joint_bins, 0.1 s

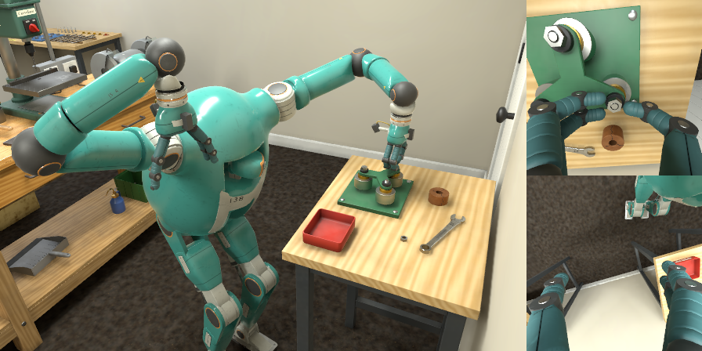R joints 170 103 -95 123 137 -115 -28, 280 -299 1161, 0 0 -100, 0 100 0, 126, tips 0 -75 146, 12 74 147, -12 74 147. L joints 105 98 -76 113 -76 87 137, 444 357 933, -1 0 -100, -12 99 1, 21, tips 0 20 129, 12 -18 130, -12 -18 130. Torso joints 402. Base. Camera 957 -749 1591, -61 62 -50, 73 68 -5

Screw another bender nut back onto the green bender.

128 128 128 128 128 128 128 255 128 128 128 128 128 128 128 128 128 127 128 129 128 127 128 165 43 128 128 128 128 128 128 128 128 128 128 128 128 128
